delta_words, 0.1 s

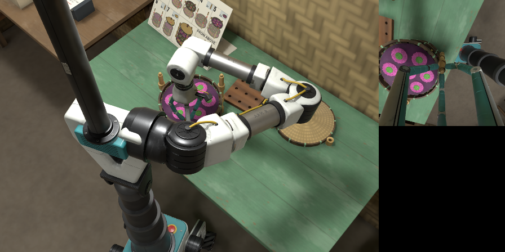R -69 1263 837, 0 100 0, -79 0 -61, 20, tips 0 -16 198, 13 8 199, -15 8 199. Base. Camera 1494, -4 84 54, 100 5 0

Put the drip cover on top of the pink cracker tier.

R right 9 up 32 away 2 tipaway 0 open 25t500487501i512507500m489507500 B500500500
